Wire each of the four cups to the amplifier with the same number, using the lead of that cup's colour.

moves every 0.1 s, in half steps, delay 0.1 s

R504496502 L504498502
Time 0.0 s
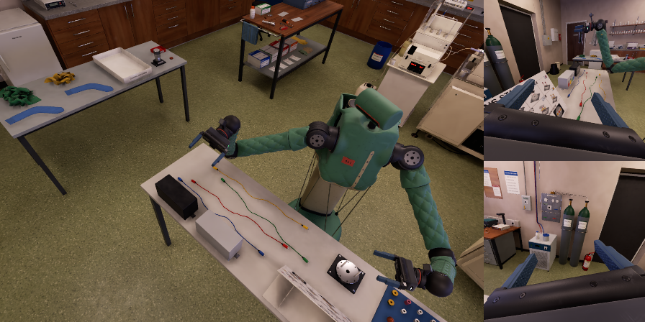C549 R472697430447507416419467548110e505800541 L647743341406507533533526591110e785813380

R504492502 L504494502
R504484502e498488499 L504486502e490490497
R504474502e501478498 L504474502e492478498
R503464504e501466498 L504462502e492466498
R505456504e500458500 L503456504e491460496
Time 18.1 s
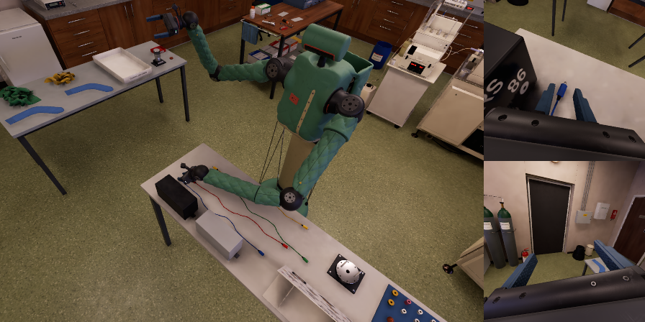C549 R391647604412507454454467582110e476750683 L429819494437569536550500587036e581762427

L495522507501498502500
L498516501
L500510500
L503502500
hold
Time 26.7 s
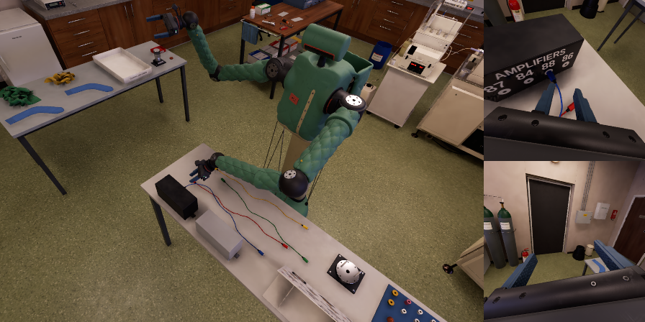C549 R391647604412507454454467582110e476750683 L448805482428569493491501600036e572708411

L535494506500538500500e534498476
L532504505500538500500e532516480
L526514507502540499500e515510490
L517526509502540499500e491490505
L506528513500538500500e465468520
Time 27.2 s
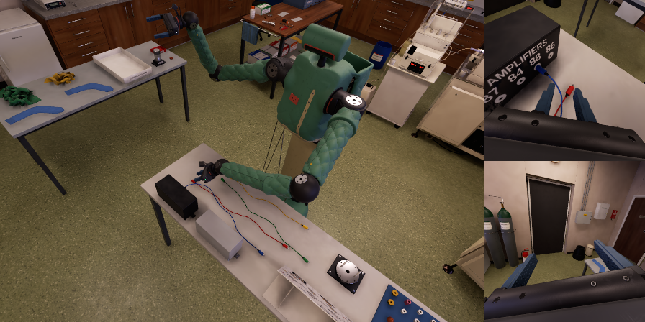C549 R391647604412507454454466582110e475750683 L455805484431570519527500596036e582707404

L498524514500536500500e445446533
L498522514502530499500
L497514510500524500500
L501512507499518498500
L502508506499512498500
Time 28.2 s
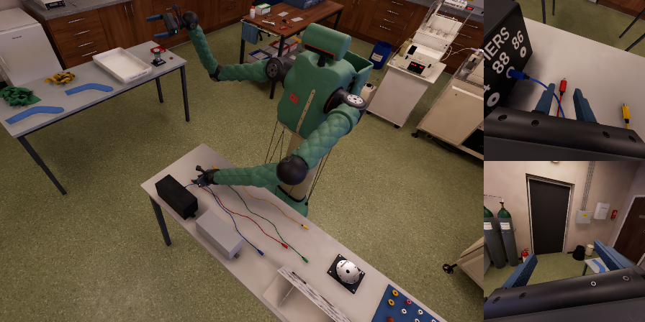C549 R391647604412507454454467582110e476750683 L454815488442570542559500581036e566692414

hold
L504498502
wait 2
L493508508500502500492
L486520514
L484526518
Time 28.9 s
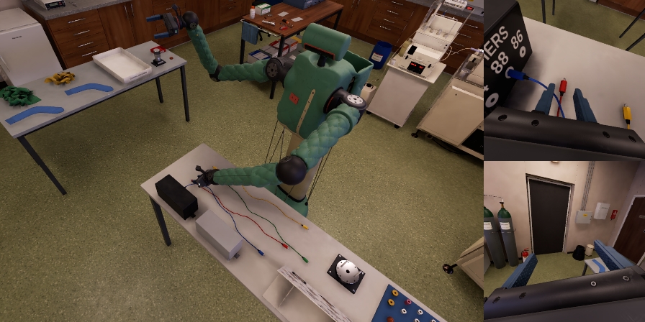C549 R391647604412507454454467582110e476750683 L453816489443570543560500580036e565692415

L487528516
L493524511
L497520505
L502514503
L504508502
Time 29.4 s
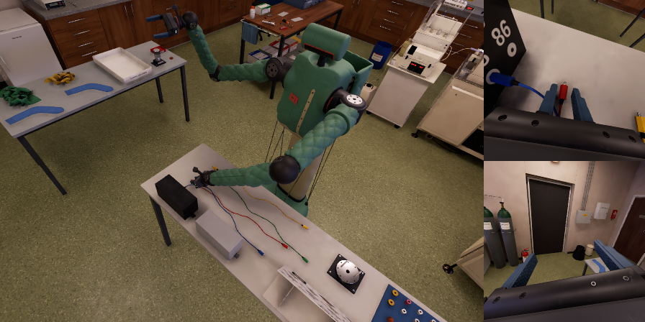C549 R391647604412507454454467582110e476750683 L449823492443570543560500580028e561698419

L503504500
hold
hold
L504496502500500500472
hold
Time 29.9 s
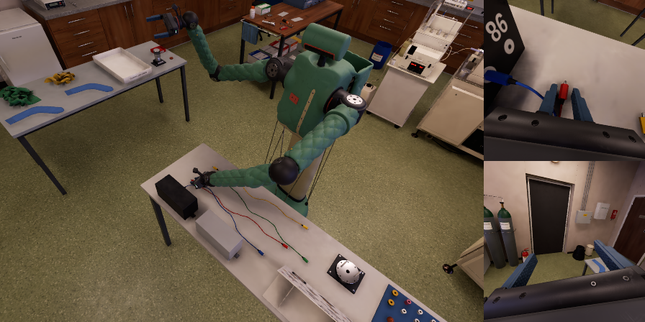C549 R391647604412507454454467582110e476750683 L449825492443570543560500580028e561700420

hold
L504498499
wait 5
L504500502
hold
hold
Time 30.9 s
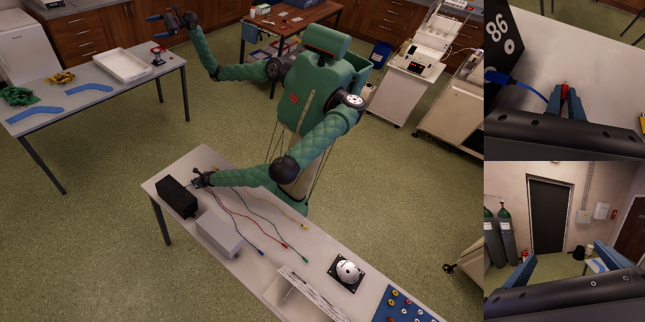C549 R391647604412507454454467582110e476750683 L449824492443570543560500580014e560700420

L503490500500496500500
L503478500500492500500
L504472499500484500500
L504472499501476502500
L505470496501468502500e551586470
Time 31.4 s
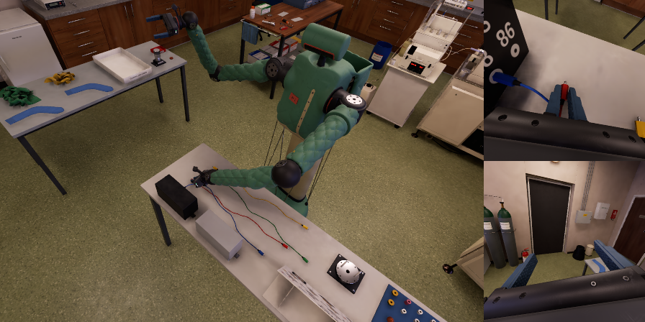C549 R391647604412507454454467582110e476750683 L448821492441570539555500584014e565703416

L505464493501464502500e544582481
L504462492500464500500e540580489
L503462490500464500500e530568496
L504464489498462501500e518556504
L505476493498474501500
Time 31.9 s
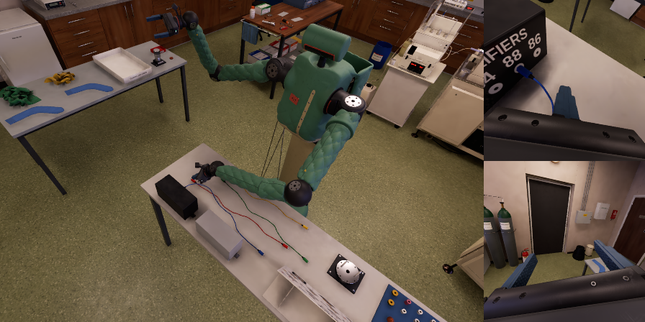C549 R391647604412507454454467582110e476750683 L449813490432570519526499597000e580724409

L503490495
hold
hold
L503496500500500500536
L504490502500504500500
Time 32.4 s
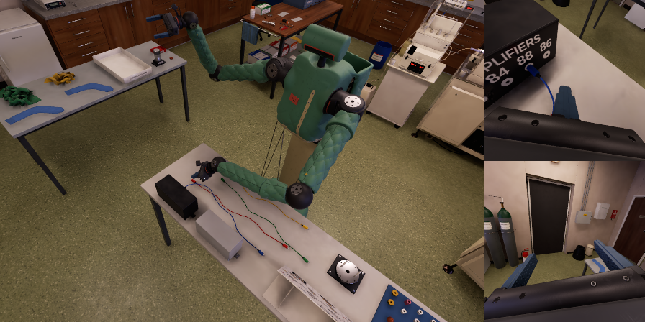C549 R391647604412507454454467582110e475750683 L449810488430570510515500599000e581728409

L504482502500510500500
L506476501500516500500
L507472502500522500500
L513476500500528500500e478424497
L519484498501532502500e474414500
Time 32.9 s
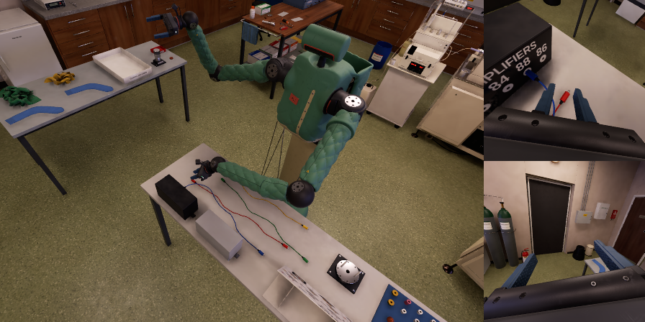C549 R391647604412507454454467582110e475750683 L450806489431570518526500597036e581720407

L519506498501534502500
L517526499500532500500
L513532500500528500500
L510526503500524500500
L510520503500520500500
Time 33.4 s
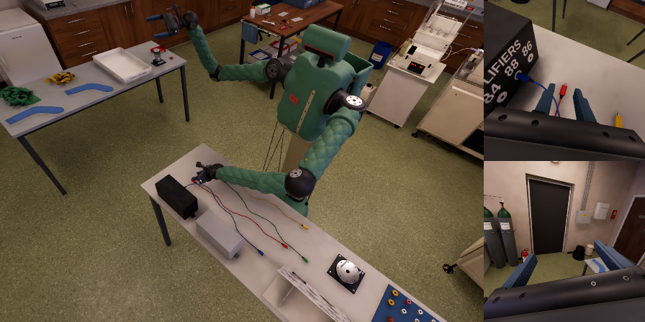C549 R391647604412507454454467582110e475750683 L453809489439570537552500585036e575701408

L507514502500514500500
L507512502
L505512503
hold
L502504503
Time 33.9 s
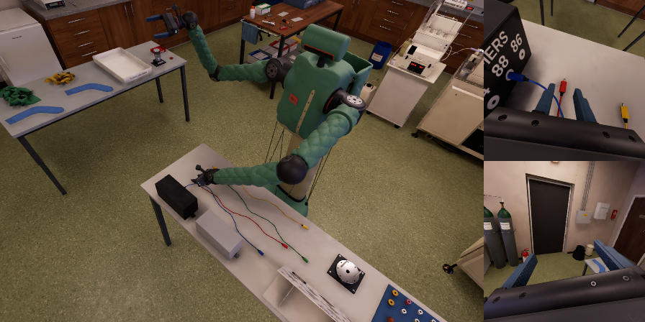C549 R391647604412507454454467582110e475750683 L454814489443570543561500580036e566692414

hold
hold
hold
hold
hold
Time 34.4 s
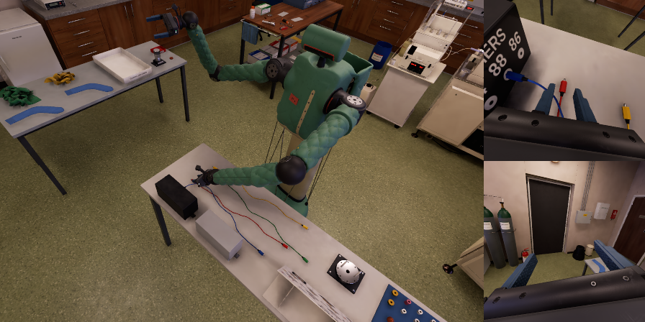C549 R391647604412507454454467582110e475750683 L453815489443570543561500580036e566692415

hold
L506496501
hold
L506498501
hold
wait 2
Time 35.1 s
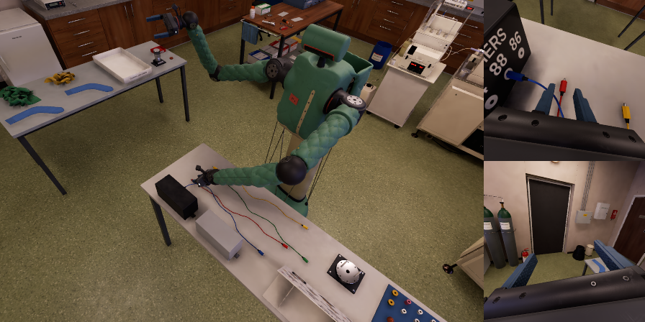C549 R391647604412507454454467582110e475750683 L453815489443570543561500580036e566692414

L497508510500502500492
L488520517
L485526520
L488530514499500498500
L493526511
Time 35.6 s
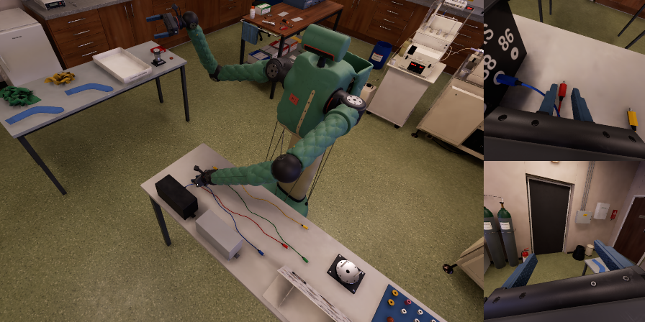C549 R391647604412507454454467582110e475750683 L450819491444570544561500579028e562694418

L498520507
L502516503
L504508502
L505502503
L505500503
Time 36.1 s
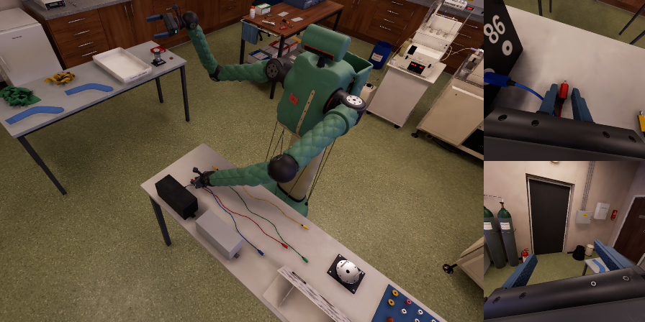C549 R391647604412507454454467582110e475750683 L449824492444570544561500579028e559698421

hold
L504498502500500500472
hold
hold
hold
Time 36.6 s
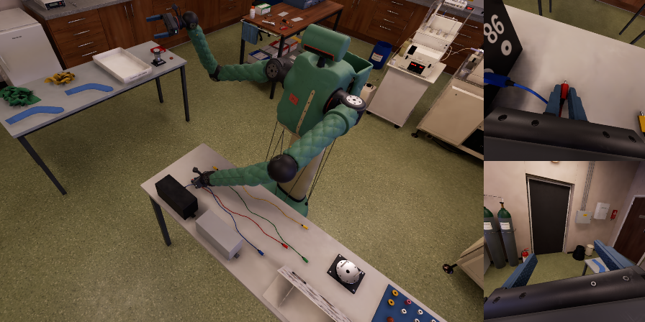C549 R391647604412507454454467582110e475750683 L449824493444570544562500579014e559698421

hold
hold
L504488502500496500500
L504478502501492502500
L506474501503484500500e536556472
L504472499502476499500e557592463
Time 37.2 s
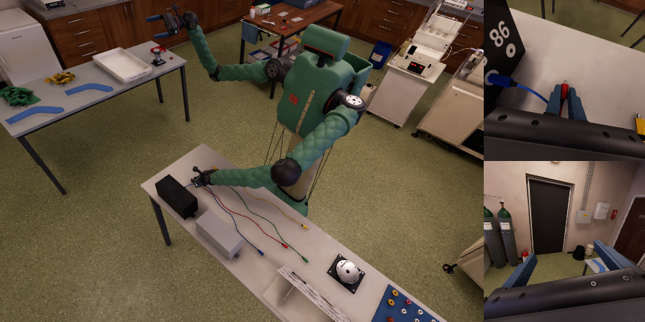C549 R391647604412507454454467582110e475750683 L449822493442570541558500581014e562701418

L503468495500468500500e566614468
L504464492500464503500e561610480
L503462490500462503500e545588493
L504464489498462501500
L504464489500462500500
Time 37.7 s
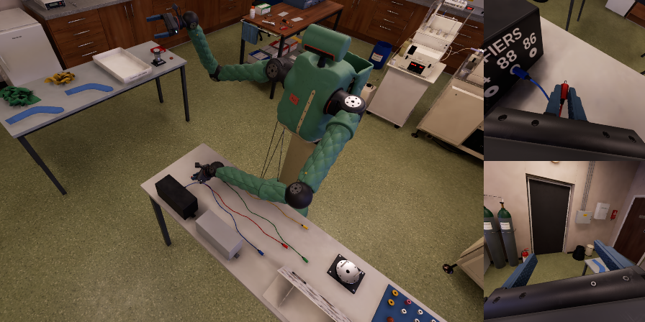C549 R391647604412507454454467582110e475750683 L449813491432570522531500595014e580726409

L506464485501462502500
L509466485500462503500e504536512
L512466483498462501500
L514468482500462500500
L515474478500462500500
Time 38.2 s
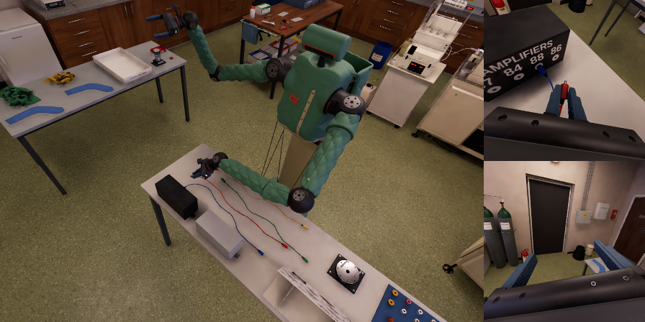C549 R391647604412507454454467582110e475750683 L451804486429570497496500600014e586738410

L516484472498462501500e491522515
L517498466498462501500
L512510467500462500500
L508518468500462500500
L506522472500464500500
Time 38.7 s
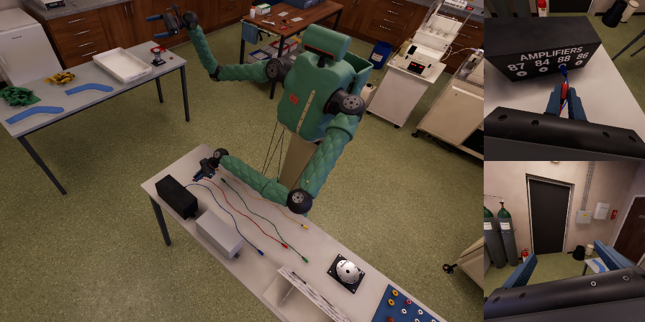C549 R391647604412507454454467582110e475750683 L454804478434570473461499592014e586745412

L505526473500462500500e473526534
L500524477498462501500e457496529
L500524477498462501500e444472526
L498520478500468500500e445466523
L498514481500474500500e449462520
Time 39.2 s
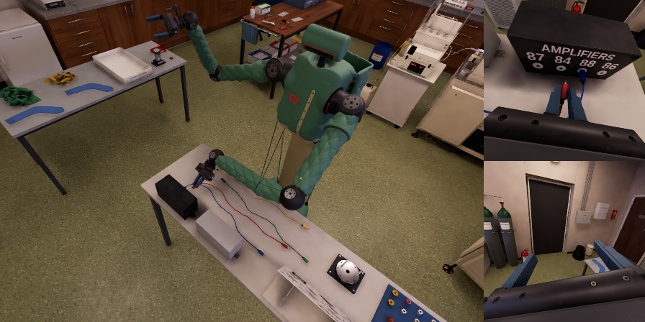C549 R391647604412507454454467582110e475750683 L454811472447569452432499574014e579747418

L494516482500484500500e457464516
L490514480500492500500e464466513
L491510482e471474512
L493504488e477478510
L497500492e483486508
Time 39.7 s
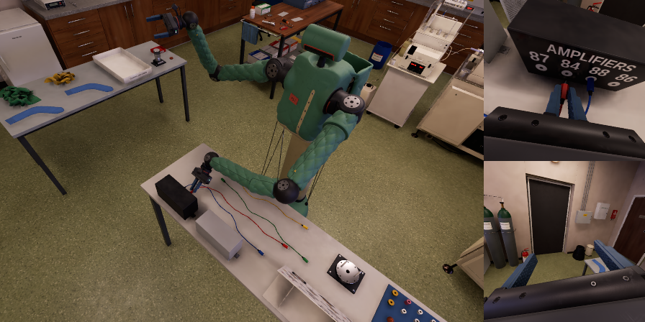C549 R391647604412507454454467582110e475750683 L451816467452569446425500566014e570737420

L499498496e489500509
hold
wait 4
L502496499
hold
hold
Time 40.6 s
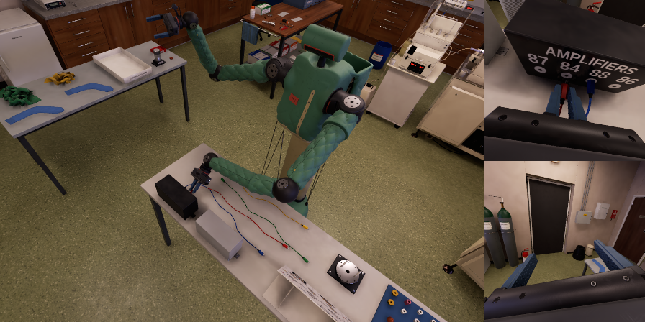C549 R391647604412507454454467582110e475750683 L450816466452569446425500566014e569735420

hold
L499496496502500499500
L494496489503500498500
L494496489
L495496491
L495496494
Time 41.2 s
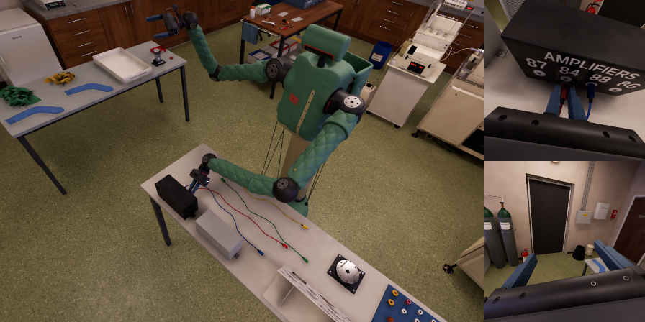C549 R391647604412507454454467582110e475750683 L448816464453571447425500566014e569735420

L495496491
L493496488
L489496483
L485496481
L484496480
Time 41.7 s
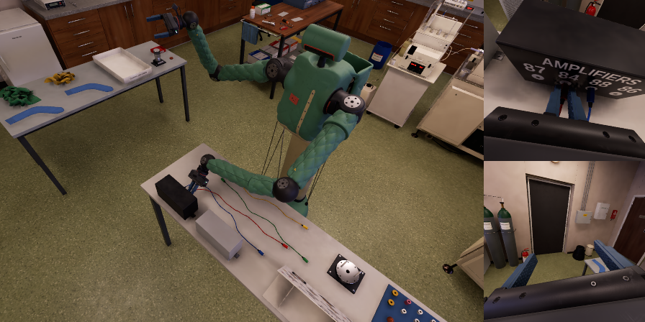C549 R391647604412507454454467582110e475750683 L447816462454572448425500566014e569734420

L486496483
hold
hold
L494496489
L499496496
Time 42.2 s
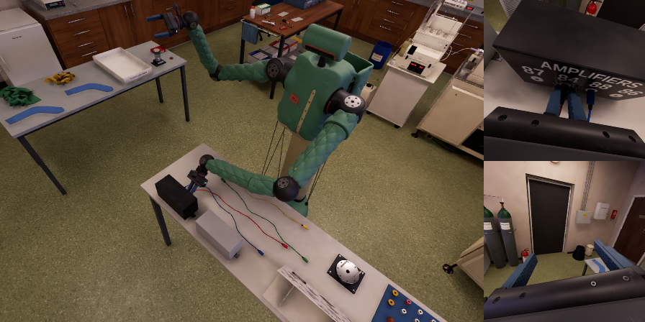C549 R391647604412507454454467582110e475750683 L446816462455573448425500566014e569735421

L502496499
L504496502
hold
L504496502
hold
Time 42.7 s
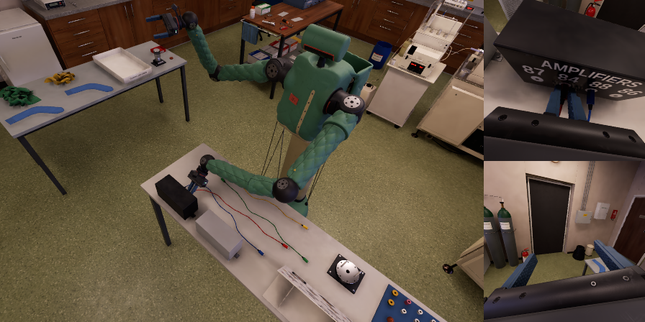C549 R391647603412507454454467582110e475750683 L446816462453571447425500566014e569735420

hold
L504496502500500500522
hold
hold
hold
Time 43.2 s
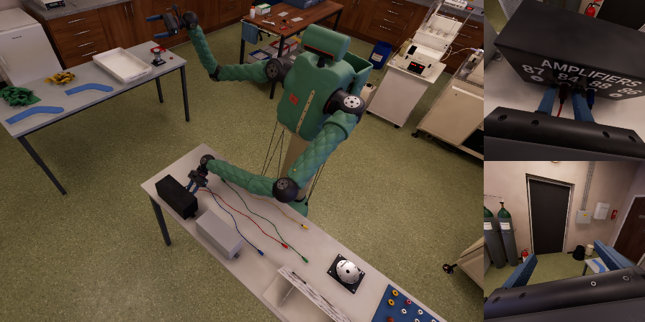C549 R391647604412507454454467582110e475750683 L446816462453571447425500566036e569735420

L506494501
L511486507500504500500
L517476515500508500500e498486497
L522474518500516500500e504480489
L525472521500526500500e512476480
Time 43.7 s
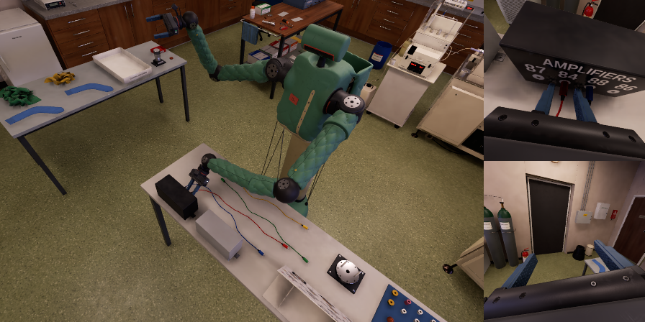C549 R391647604412507454454467582110e475750683 L448814464452571449427500568036e570733419

L531474524500534500500
L534474524499536498500
L536476523499536498500
L539478523502538499500
L542480521502540499500e534466468
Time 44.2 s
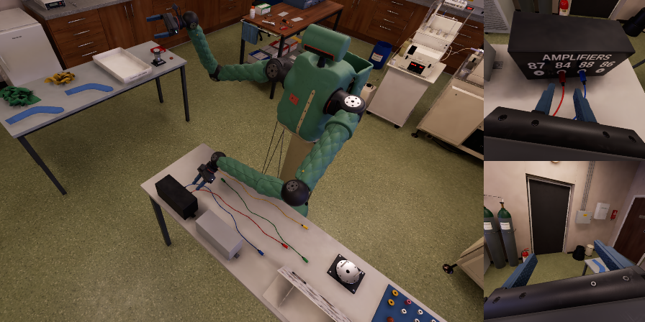C549 R391647604412507454454467582110e475750683 L456808470440571464450501586036e578726410

L543482522502538499500e531464471
L543482522500538500500e529468475
L546486520500538500500e533470474
L545486518502538499500e530464476
L548490518500538497500e527464479
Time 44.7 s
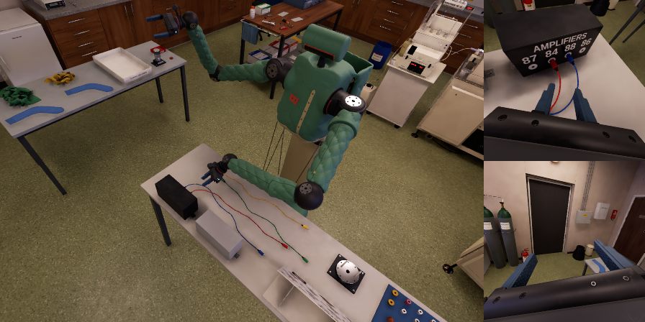C549 R391647604412507454454467582110e475750683 L467803476431571488483501599036e589716401

L549492517499538498500e524462481
L550494519500538500500e520458484
L550494519502538499500e522464485
L550498519500538497500e529484485
L549502517500536497500e532498485
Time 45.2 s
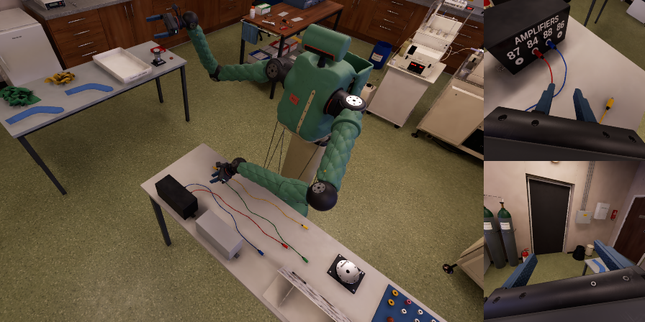C549 R391647604412507454454467582110e475750683 L479802481432572512519501598036e598706395

L550502519502538499500e529498488
L552508520502538499500e514480492
L550512522500540500500e486450501
L546516523500540500500e469442509
L540522525500536497500e446432519
